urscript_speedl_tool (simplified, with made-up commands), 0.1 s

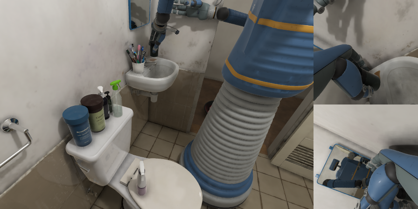R 143 81 1242, -89 -11 -45, -46 8 88, 154, tips 26 -17 196, 37 167 199, 7 168 200, -22 168 194. L 14 387 1270, -27 94 20, -13 17 -98, 58, tips 27 -32 198, 37 -115 200, 7 -117 200, -22 -111 194. Camera 1330, 4 59 81, 100 -6 0

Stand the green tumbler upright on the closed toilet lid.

right: speedl(in_tool([0.000, 0.000, 0.000, 0.00, 0.00, 0.00]), a=5)
right: rq_move(0)
right: set_thumb([0.000, 0.000, 0.000])
right: set_index([0.000, 0.000, 0.000])
right: set_middle([0.000, 0.000, 0.000])
right: set_ring([0.000, 0.000, 0.000])
left: speedl(in_tool([0.006, 0.010, -0.005, 0.00, 0.00, 0.00]), a=5)
left: rq_move(184)
left: set_thumb([0.000, 0.000, 0.000])
left: set_index([0.000, 0.000, 0.000])
left: set_middle([0.000, 0.000, 0.000])
left: set_ring([0.000, 0.000, 0.000])
